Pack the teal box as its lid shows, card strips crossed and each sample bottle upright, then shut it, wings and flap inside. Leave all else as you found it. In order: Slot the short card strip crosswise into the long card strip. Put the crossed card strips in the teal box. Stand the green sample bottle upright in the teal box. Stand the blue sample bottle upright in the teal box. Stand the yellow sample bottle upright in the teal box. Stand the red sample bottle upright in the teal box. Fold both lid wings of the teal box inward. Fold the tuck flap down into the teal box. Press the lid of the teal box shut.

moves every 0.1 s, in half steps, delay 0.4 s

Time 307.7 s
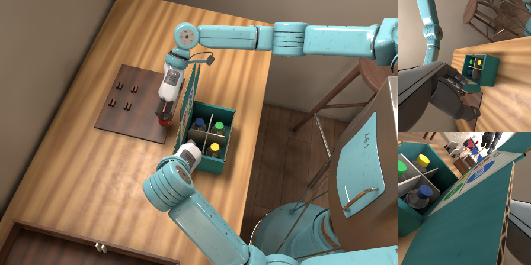C559 R497730406484599494470490405018t515530624i521562626m504563625e579681433 L504698345465590527438500421057t515489625i521417626m504417625e554682277

R500488500
R501464502t502515496i499489497
R501434509m500495499
R502412518m500495498
R506400527500502500500t502517495i499488496
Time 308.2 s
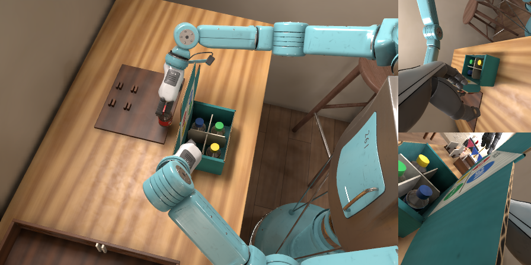C559 R497730406484599494470490405017t515530625i522562626m504563625e579681433 L504698345465590527438500421057t515489625i521417626m504417625e554682277

R510398532m500495498e503458537
R515398533500502500500e506456537
R521400534
R531402535499502498500
R540406533499504498500
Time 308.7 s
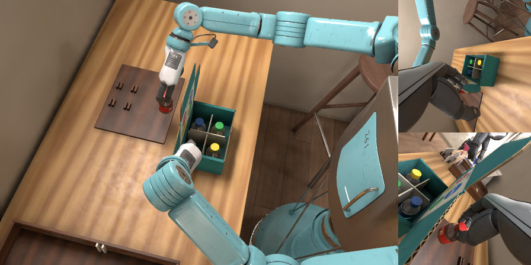C559 R498715408484599495470490405017t515530625i521562626m504563625e580676439 L504698345465590527438500421057t515489625i521417626m504417625e554682277

R555416528500506500500
R574430520500508500500
R586456502500510500500
R592484478499512498500
R580518455499512498500
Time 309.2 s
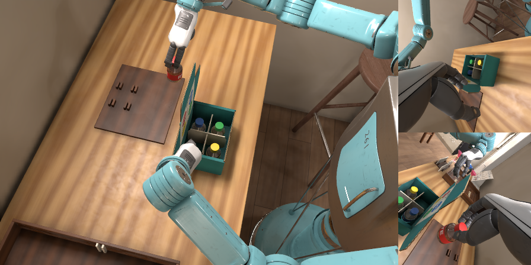C559 R503689417484599495468490406017t515530625i521562626m504563625e583666448 L504698345465590527438500421057t515489625i521417626m504417625e554682277

R556544433497514499500e546532522
R528560420497514499500
R507566415499512498500
R490566415500510500500
R477566416500510500500
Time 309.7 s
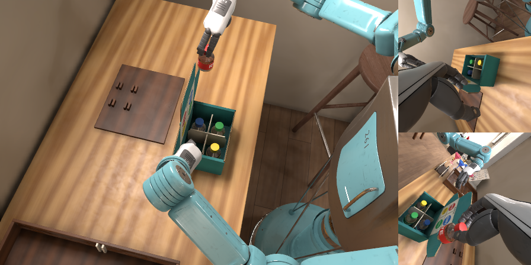C559 R526678416483598497458490410017t515530625i521562626m504563625e598670461 L504698345465590527438500421057t515489625i521417626m504417625e554682277

R470566421500510500500
R466564426498508501500
R469556434498506501500
R474544448500506500500
R485528467
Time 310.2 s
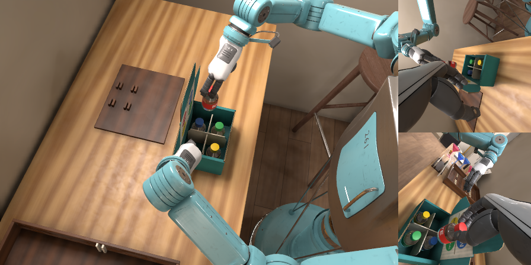C559 R528693397483599499449490414017t515530625i521562626m504563625e597679456 L504698345465590527438500421057t515489625i521417626m504417625e554682277

R493512486
hold
hold
hold
R498518504
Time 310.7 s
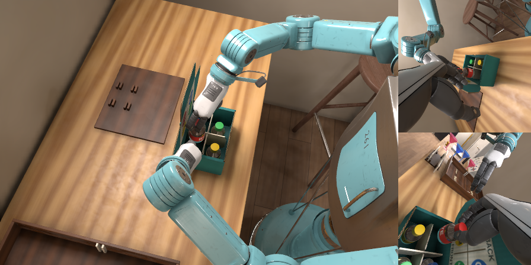C559 R520707380483599499444490418017t515530625i521562626m504563625e591686445 L504698345465590527438500421057t515489625i521417626m504417625e554682277

R495536506499500503500
R495550503
R497554502
R498558501
R500556500
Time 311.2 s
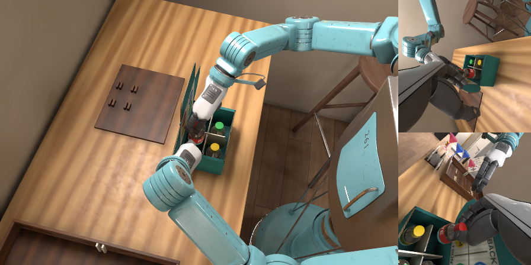C559 R520708379483599499444490418017t515530625i521562626m504563625e591687445 L504698345465590527438500421057t515489625i521417626m504417625e554682277

R502546499
R500536500
R500528500
R500522500t502513496i499491497m500496498
R500512500t501504499i500497499m500499500
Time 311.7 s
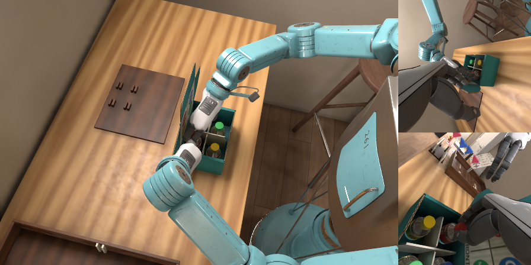C559 R519724380482598499444489418017t515530625i521562626m504563625e595693444 L504698345465590527438500421057t515489625i521417626m504417625e554682277

Rt500499500i500501500m500501500
Rt500499500i500501500m500502500
Rt500499500i500502500m500502500
Rt500498500i500502500m500503500
Rt500495500i500507500m500505500
